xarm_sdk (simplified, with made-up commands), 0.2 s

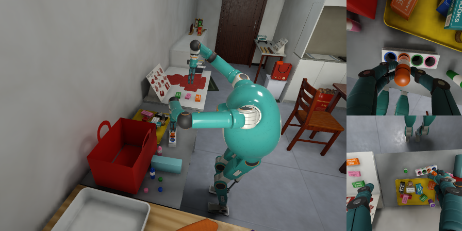R 406 -168 449, 0 0 -100, 0 100 0, 126, tips 0 -75 146, 12 74 147, -12 74 147. L 491 52 119, 0 0 -100, 26 -97 0, 22, tips 0 19 145, 12 -21 147, -12 -20 146. Base. Camera 254 1112 986, 18 -80 -57, -97 -24 3
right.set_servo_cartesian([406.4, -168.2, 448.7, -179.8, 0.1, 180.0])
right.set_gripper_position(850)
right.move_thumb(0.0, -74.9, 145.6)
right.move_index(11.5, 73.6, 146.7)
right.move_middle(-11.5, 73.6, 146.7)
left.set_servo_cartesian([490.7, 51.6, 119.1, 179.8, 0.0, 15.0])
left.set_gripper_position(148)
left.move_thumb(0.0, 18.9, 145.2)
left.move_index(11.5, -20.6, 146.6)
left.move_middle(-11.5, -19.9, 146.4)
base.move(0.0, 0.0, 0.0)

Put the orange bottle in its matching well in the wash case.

right.set_servo_cartesian([406.5, -168.3, 448.6, -179.8, 0.1, 180.0])
left.set_servo_cartesian([489.6, 50.2, 114.1, 180.8, -0.5, 15.0])
left.set_gripper_position(50)
left.move_thumb(0.0, 4.5, 139.7)
left.move_index(11.5, -8.7, 142.6)
left.move_middle(-11.5, -8.0, 142.5)
base.move(-0.3, 0.0, 0.0)
